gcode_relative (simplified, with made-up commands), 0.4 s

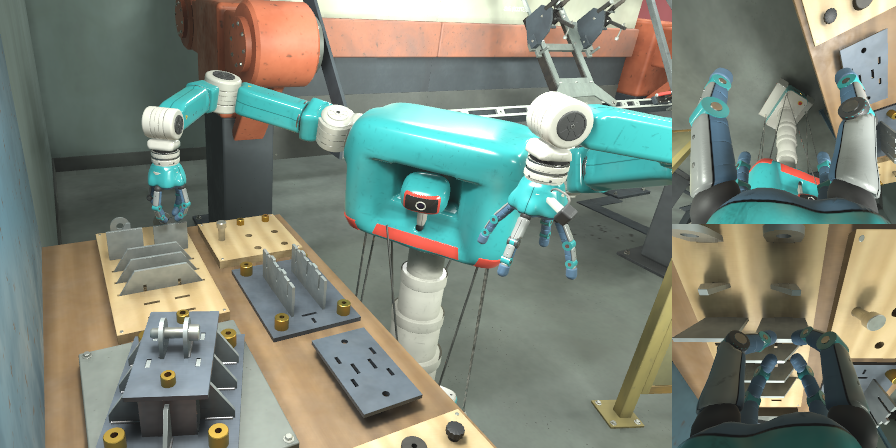R 433 -483 93, 1 0 -100, -22 98 0, 27, tips 0 -20 123, 20 0 123, 0 20 123, -21 0 123. L 419 287 242, 0 0 -100, 98 -22 0, 126, tips 0 73 123, 73 0 123, 0 -73 123, -73 0 123. Base. Camera 1209 378 616, -79 -43 -43, -51 86 7

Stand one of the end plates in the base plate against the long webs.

T1 G91 G1 X0.5 Y-0.4 Z-20.4 A-0.2 B0.5 C0.0 S26.7
